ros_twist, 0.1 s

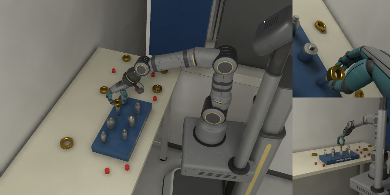R 474 13 118, 0 0 -100, 99 13 0, 29, tips 13 18 104, 21 59 105, 5 60 105. Base. Camera 254 1010 1118, 7 -72 -69, -99 -12 2

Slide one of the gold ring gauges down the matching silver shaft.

twist: {linear: {x: -0.004, y: -0.002, z: -0.013}, angular: {x: 0.00, y: 0.00, z: 0.00}}
gripper: {position: 0.014}
thumb: {thumb_x: 0.000, thumb_y: 0.000, thumb_z: 0.000}
index: {index_x: 0.000, index_y: 0.000, index_z: 0.000}
middle: {middle_x: 0.000, middle_y: 0.000, middle_z: 0.000}
cmd_vel: {linear: {x: 0.000, y: 0.000}, angular: {z: 0.00}}
